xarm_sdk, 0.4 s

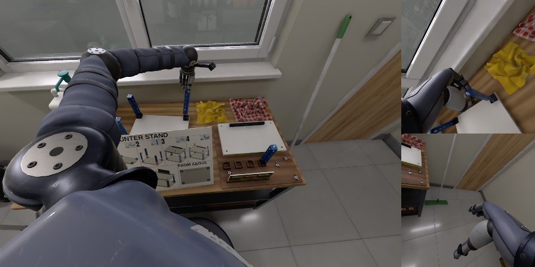R 349 -485 317, 0 0 -100, 100 0 0, 96, tips 15 -12 123, 21 106 124, 4 106 125, -13 107 122, -28 104 102. L 597 494 233, -25 5 -97, -81 -56 18, 18, tips 19 -33 124, 17 -66 125, 3 -64 125, -12 -60 122, -28 -61 110. Base. Head 37 54. Camera 109 44 740, 47 35 -81, 60 -80 0
right.set_servo_cartesian([349.5, -484.9, 316.8, -180.0, 0.0, 90.0])
right.set_gripper_position(850)
right.move_thumb(14.9, -12.0, 123.1)
right.move_index(21.1, 105.6, 124.2)
right.move_middle(3.9, 106.3, 125.3)
right.move_ring(-12.6, 106.7, 121.6)
right.move_little(-28.2, 104.4, 102.2)
left.set_servo_cartesian([597.0, 493.8, 232.9, 169.4, 10.2, -57.1])
left.set_gripper_position(155)
left.move_thumb(19.0, -32.7, 124.0)
left.move_index(16.8, -66.3, 125.1)
left.move_middle(3.3, -64.1, 125.1)
left.move_ring(-12.4, -59.9, 121.7)
left.move_little(-27.5, -61.2, 109.5)
base.move(0.0, 0.0, 0.0)
head.move(37.1, 53.9)

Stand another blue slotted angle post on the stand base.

right.set_servo_cartesian([349.3, -485.0, 316.8, -180.0, 0.0, 90.0])
left.set_servo_cartesian([597.0, 492.7, 229.7, 169.9, 10.2, -57.5])
left.set_gripper_position(26)
left.move_thumb(18.1, -68.7, 106.0)
left.move_index(19.5, -41.0, 115.5)
left.move_middle(4.9, -51.4, 119.5)
left.move_ring(-12.5, -60.7, 121.8)
head.move(37.0, 53.9)
